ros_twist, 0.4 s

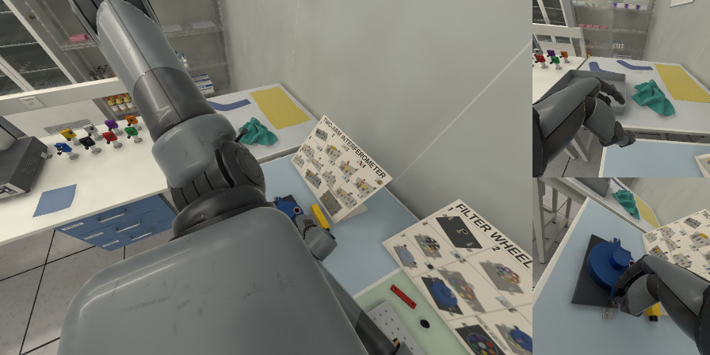R 306 252 57, -2 -1 -100, 38 93 -1, 12, tips 17 32 123, 25 62 124, 6 61 123, -13 41 61. L 217 645 225, 61 22 -76, 34 -94 -1, 37, tips 17 -9 124, 27 -83 125, 6 -44 75, -13 -40 66. Base. Head 66 53. Camera 81 67 760, 25 55 -79, 91 -41 0

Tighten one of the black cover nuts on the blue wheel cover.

right_twist: {linear: {x: 0.001, y: 0.001, z: 0.001}, angular: {x: -0.01, y: 0.00, z: -1.71}}
right_gripper: {position: 0.000}
right_thumb: {thumb_x: -0.002, thumb_y: -0.010, thumb_z: 0.005}
right_index: {index_x: 0.000, index_y: 0.003, index_z: 0.000}
right_middle: {middle_x: 0.000, middle_y: 0.003, middle_z: 0.002}
right_ring: {ring_x: 0.000, ring_y: 0.001, ring_z: -0.006}
left_twist: {linear: {x: 0.000, y: 0.000, z: 0.000}, angular: {x: 0.00, y: 0.00, z: 0.00}}
left_gripper: {position: 0.038}
left_thumb: {thumb_x: 0.000, thumb_y: 0.000, thumb_z: 0.000}
left_index: {index_x: 0.000, index_y: 0.000, index_z: 0.000}
left_middle: {middle_x: 0.000, middle_y: 0.000, middle_z: 0.000}
left_ring: {ring_x: 0.000, ring_y: 0.000, ring_z: 0.000}
cmd_vel: {linear: {x: 0.000, y: 0.000}, angular: {z: 0.000}}
head: {pan: 0.00, tilt: 0.00}
